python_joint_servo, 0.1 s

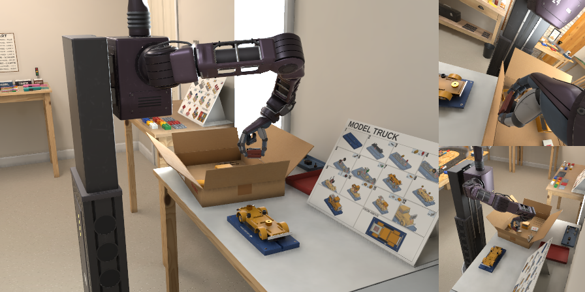R joints 99 26 -129 96 135 -71 -104, 367 -98 167, -8 -19 -98, -91 42 -1, 39, tips 13 12 104, 20 64 105, 5 64 105, -9 35 48, -18 35 43. Torso joints 747. Base. Camera -273 -1261 575, 39 88 -28, 91 -41 -1
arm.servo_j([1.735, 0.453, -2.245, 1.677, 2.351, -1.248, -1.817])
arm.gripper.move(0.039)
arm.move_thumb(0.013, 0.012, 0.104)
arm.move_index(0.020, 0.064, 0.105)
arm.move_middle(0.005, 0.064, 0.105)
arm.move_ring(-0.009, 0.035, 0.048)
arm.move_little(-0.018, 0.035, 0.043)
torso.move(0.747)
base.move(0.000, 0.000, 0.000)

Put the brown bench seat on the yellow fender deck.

arm.servo_j([1.753, 0.618, -2.225, 1.761, 2.365, -1.180, -1.645])
arm.gripper.move(0.024)
arm.move_thumb(0.014, 0.028, 0.102)
arm.move_index(0.019, 0.057, 0.104)
arm.move_middle(0.005, 0.056, 0.103)
arm.move_ring(-0.009, 0.035, 0.047)
torso.move(0.749)
